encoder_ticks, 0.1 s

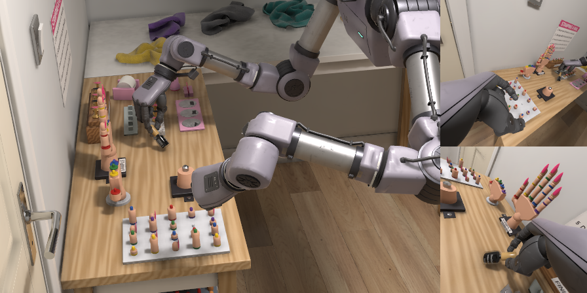R joints 18 4 99 25 -83 -28, 564 -226 64, 5 4 -100, 83 55 6, 3, tips 15 33 125, 21 58 126, 5 44 69, -11 41 62, -27 38 56. L joints 3 58 114 95 -68 23, 441 312 182, -29 -67 -69, -96 25 16, 23, tips 15 -20 125, 23 -73 125, 5 -43 74, -11 -40 66, -27 -38 59. Torso joints 489. Base. Camera 565 1565 949, -9 -88 -47, -99 13 -5
2257,2094,3180,2337,1108,1724,3,15,33,125,21,58,126,5,44,69,-11,41,62,-27,38,56,2080,2706,3343,3129,1278,2311,23,15,-20,125,23,-73,125,5,-43,74,-11,-40,66,-27,-38,59,489,0,0,2048

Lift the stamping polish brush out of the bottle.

2257,2095,3179,2338,1108,1724,0,16,38,123,21,54,125,5,43,69,-11,41,62,-27,38,56,2080,2707,3343,3129,1278,2311,24,14,-20,124,23,-74,125,5,-43,74,-11,-40,66,-27,-38,59,489,0,0,2048
